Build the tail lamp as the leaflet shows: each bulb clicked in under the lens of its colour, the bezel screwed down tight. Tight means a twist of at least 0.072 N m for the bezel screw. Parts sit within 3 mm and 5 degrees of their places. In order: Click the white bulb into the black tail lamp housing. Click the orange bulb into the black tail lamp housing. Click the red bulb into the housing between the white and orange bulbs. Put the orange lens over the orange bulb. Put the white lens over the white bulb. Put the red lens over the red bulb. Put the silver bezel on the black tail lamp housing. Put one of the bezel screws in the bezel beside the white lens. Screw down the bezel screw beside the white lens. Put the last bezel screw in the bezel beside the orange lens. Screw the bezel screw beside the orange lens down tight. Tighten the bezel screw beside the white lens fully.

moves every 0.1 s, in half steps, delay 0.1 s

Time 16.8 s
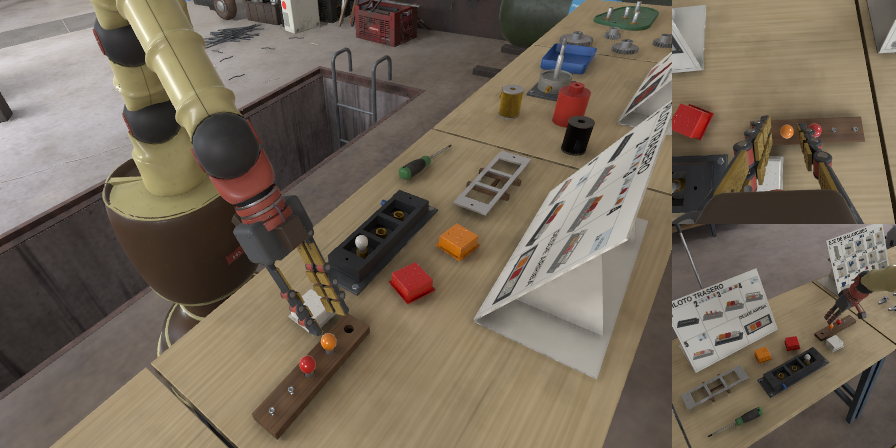C540 R486634353535590473437501422036e411515446

hold
R499496504
hold
hold
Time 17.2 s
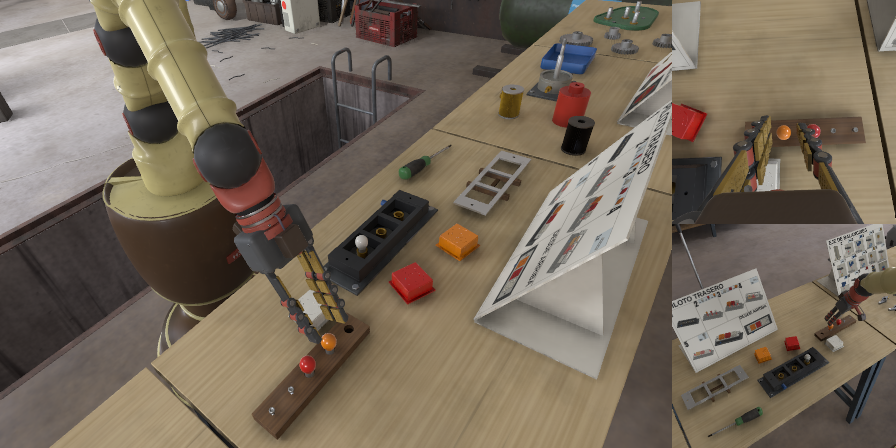C540 R486636352535590472437501422036e412516445

hold
R501496504
hold
hold
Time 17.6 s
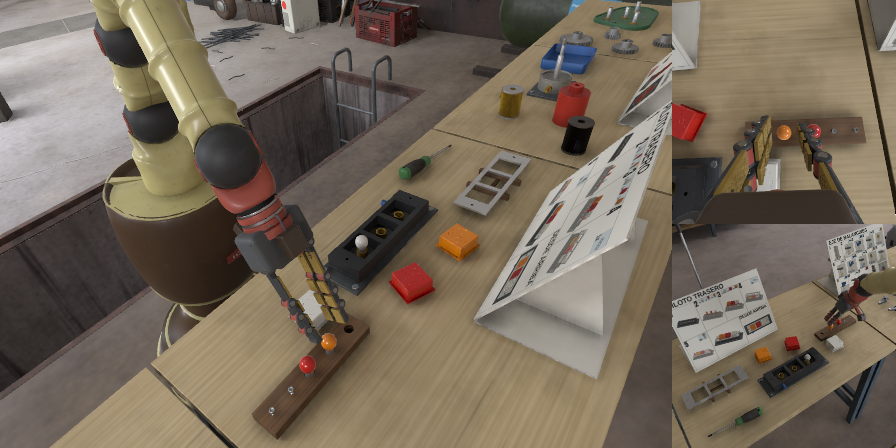C540 R486636352535590472437500422036e412516445

hold
R499512502
R499526502
R499538502
R498536501498500501482
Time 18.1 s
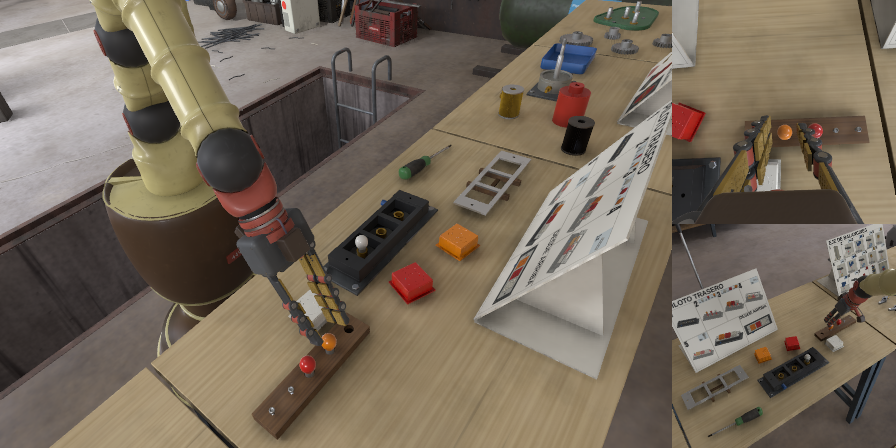C540 R486639353535590472437501422036e413517444

R497530503
R499518502
R499506502
hold
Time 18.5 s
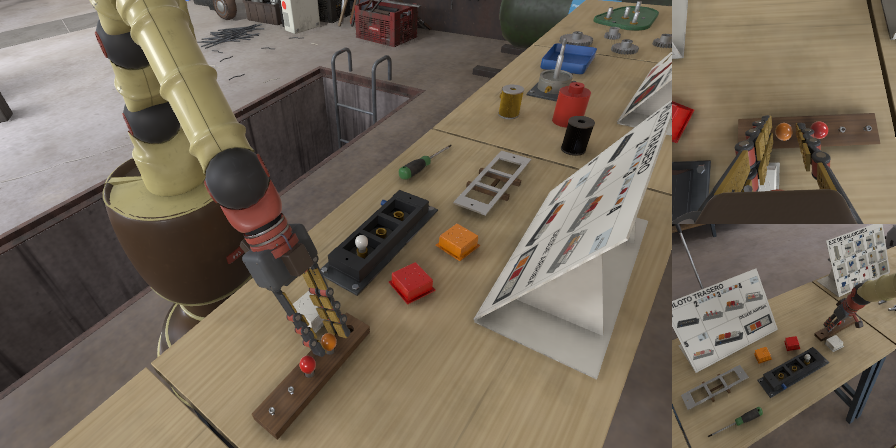C540 R486645352534590472437499422030e415519442

hold
hold
R499498502501500498494
hold
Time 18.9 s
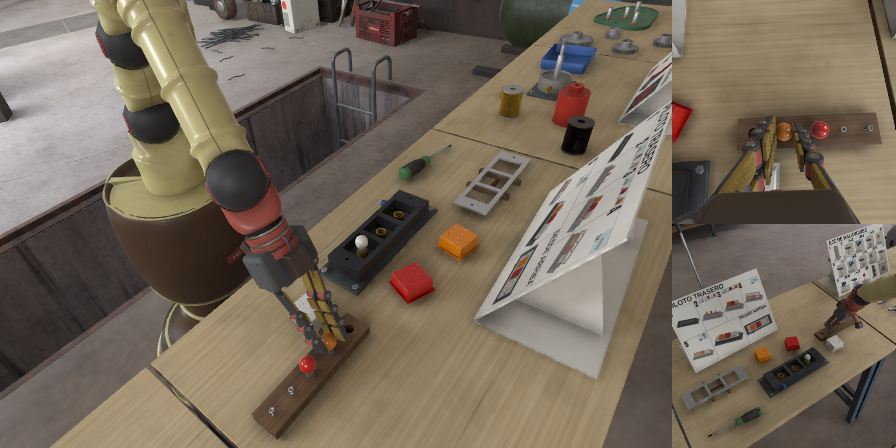C540 R486646353534590472437499422022e415519442

hold
hold
R498476501
R498454506
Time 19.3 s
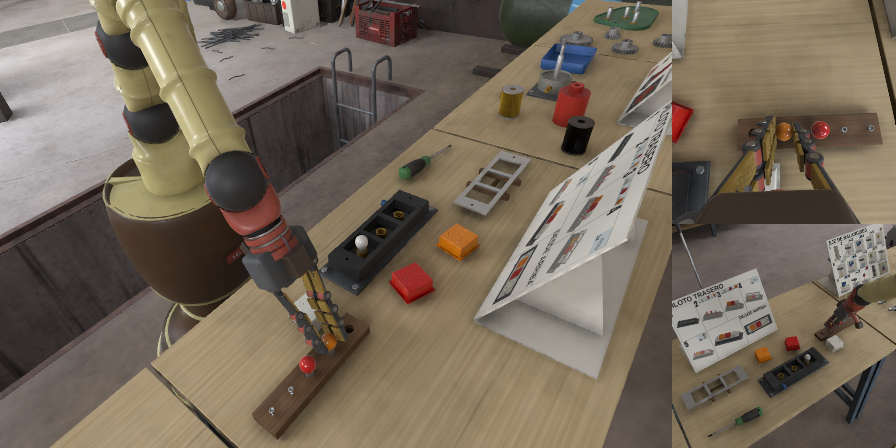C540 R486646353535589472437500422022e415519441

R508428523
R519424549
R532434574
R539456593
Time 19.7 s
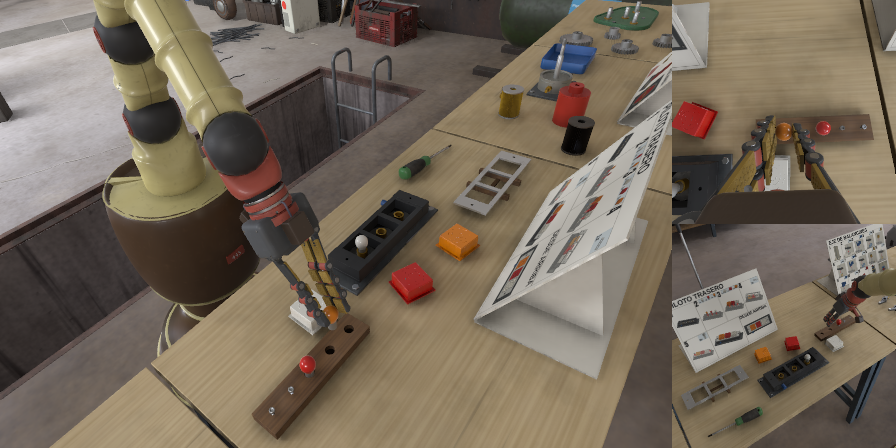C540 R488633359535589472437500422022e412514449

R544476605
R545486607
R545494607502498501500
R544496607
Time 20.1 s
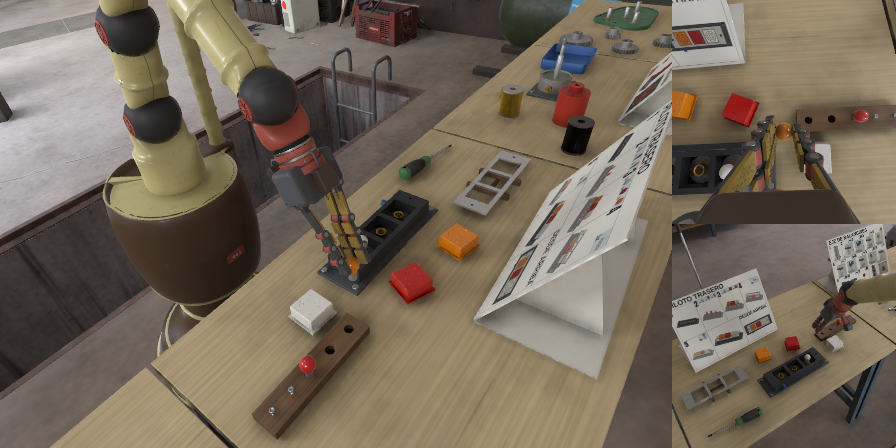C540 R498628380535589471437499423022e411509461

R544498607
R544498607
R544498607
R544496605
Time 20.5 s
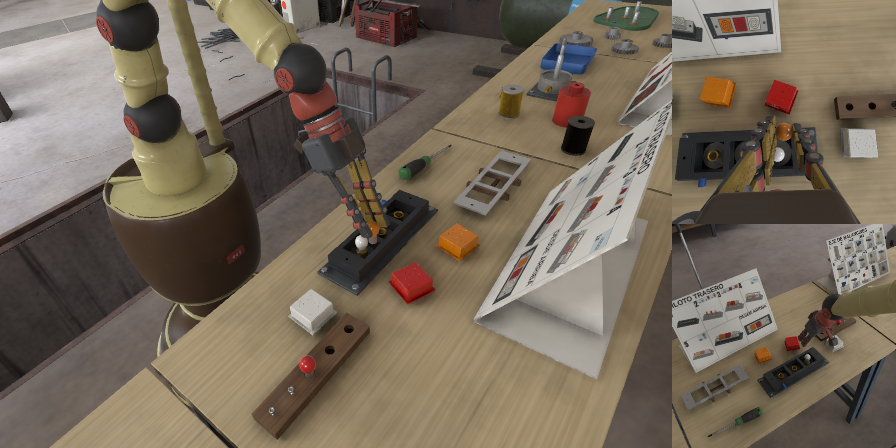C540 R508628401534589471437499422022e411507470

R544498605
R544500605
R541512600
R536526590
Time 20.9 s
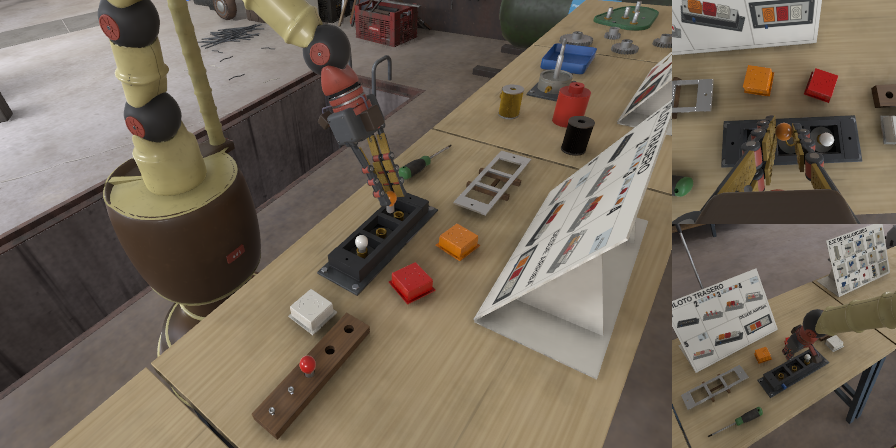C540 R518629423534589471437499422022e413507477

R523540557
R509542526
R499526504
hold
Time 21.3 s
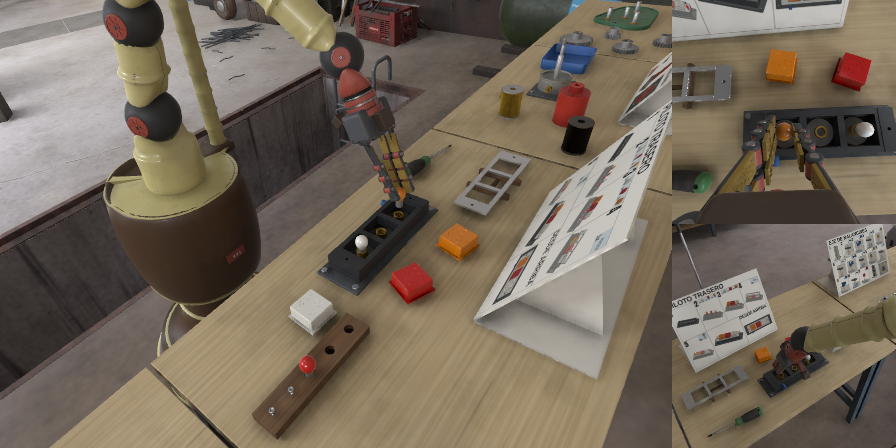C540 R523637433534590472437500422022e419509479

R496496499
hold
hold
hold
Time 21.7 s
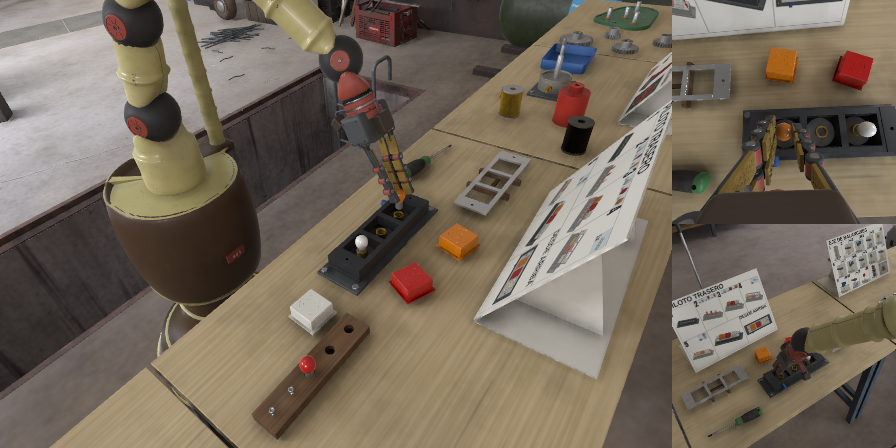C540 R522637433535590472438500422022e419509479

R496498499
R495496496
hold
R496496499
